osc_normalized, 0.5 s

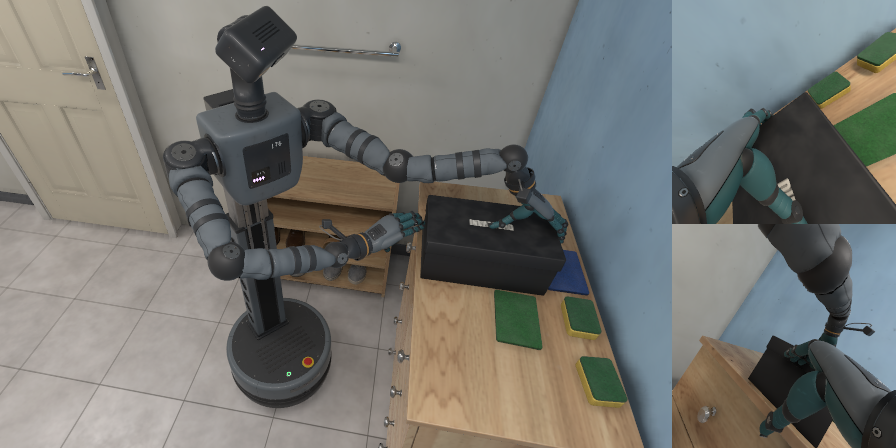R 372 245 68, -1 75 -67, 10 66 74, 96, tips 15 -12 123, 21 106 124, 4 106 125, -12 108 121, -27 103 103. L 589 454 117, -4 -12 -99, -70 -71 11, 96, tips 15 36 106, 21 -131 107, 4 -130 108, -13 -131 105, -31 -125 83. Camera 930 -360 855, -60 42 -69, 57 82 1

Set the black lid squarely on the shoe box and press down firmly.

[-0.070, -0.107, -0.048, 0.001, 0.008, 0.002, -1.00, 0.000, 0.000, 0.000, 0.000, 0.000, 0.000, 0.000, 0.000, 0.000, 0.003, -0.008, 0.011, 0.000, 0.000, 0.000, 0.016, 0.082, -0.043, 0.007, 0.003, 0.002, -1.00, 0.000, 0.000, 0.000, 0.000, 0.000, 0.000, 0.000, -0.012, -0.002, 0.004, -0.007, -0.003, 0.000, 0.000, 0.000]
